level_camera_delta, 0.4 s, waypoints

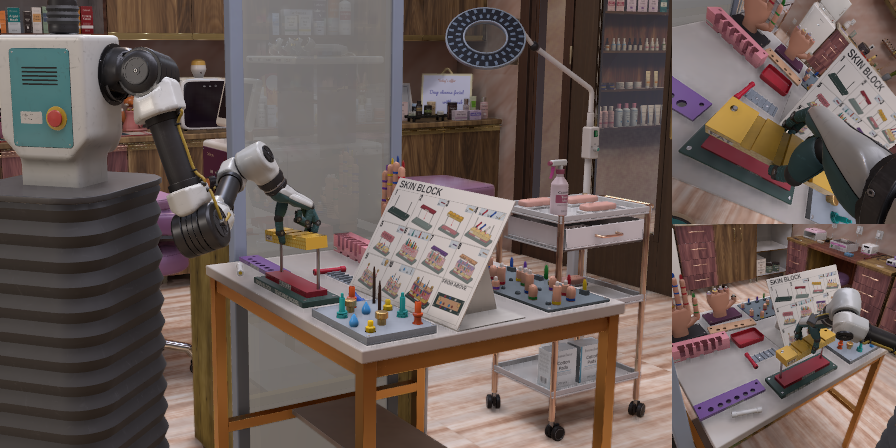R -97 452 2168, 2 100 0, 87 -1 49, 50, tips 15 13 124, 23 78 125, 6 78 124, -10 43 56, -22 41 51. Base. Camera 588, 0 19 98, 100 0 0

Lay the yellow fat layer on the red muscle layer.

R499564498499500501479t503532492i499485498m500485497r500500500l500500500 B500500500
